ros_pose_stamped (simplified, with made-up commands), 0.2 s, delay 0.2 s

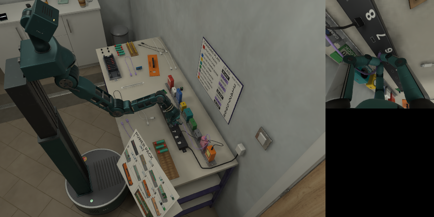R 612 -148 68, 21 5 -98, -51 86 -7, 2, tips 0 -9 137, 9 5 154, -8 4 137. Base. Camera 204 -963 1298, 23 59 -77, 94 -35 1
pose: {position: {x: 0.6122, y: -0.1480, z: 0.0676}, orientation: {x: -0.266, y: 0.958, z: -0.005, w: 0.108}}
gripper: {position: 0.0019}
thumb: {thumb_x: 0.0000, thumb_y: -0.0085, thumb_z: 0.1366}
index: {index_x: 0.0088, index_y: 0.0051, index_z: 0.1542}
middle: {middle_x: -0.0078, middle_y: 0.0045, middle_z: 0.1374}
base: {forward: 0.0000, left: 0.0000, turn_left: 0.000}

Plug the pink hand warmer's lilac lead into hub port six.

pose: {position: {x: 0.6117, y: -0.1473, z: 0.0488}, orientation: {x: -0.266, y: 0.958, z: -0.004, w: 0.105}}
gripper: {position: 0.0046}
thumb: {thumb_x: 0.0000, thumb_y: 0.0033, thumb_z: 0.1268}
index: {index_x: 0.0168, index_y: 0.0091, index_z: 0.1542}
middle: {middle_x: 0.0082, middle_y: -0.0045, middle_z: 0.1224}
